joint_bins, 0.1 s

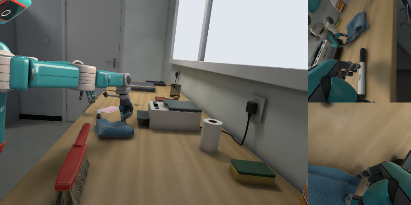R joints 91 1 -92 19 80 -80 -14, 460 -121 27, -41 -44 -80, 74 34 -57, 14, tips 10 14 82, 10 48 83, 4 29 46, -7 27 42, -14 26 38. L joints 85 32 -73 52 111 -79 -69, 441 125 62, 0 0 -100, -9 100 0, 63, tips 10 8 81, 14 -68 82, 3 -70 83, -9 -70 81, -18 -67 68. Torso joints 326. Camera -61 -677 287, 77 60 -22, 63 -77 9

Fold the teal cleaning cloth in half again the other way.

133 137 124 146 133 130 138 85 128 128 128 128 127 128 128 128 128 128 128 129 128 128 129 129 128 128 129 128 128 129 255 128 128 128 128 128 128 128 128 128 128 128 128 128 128 128 127
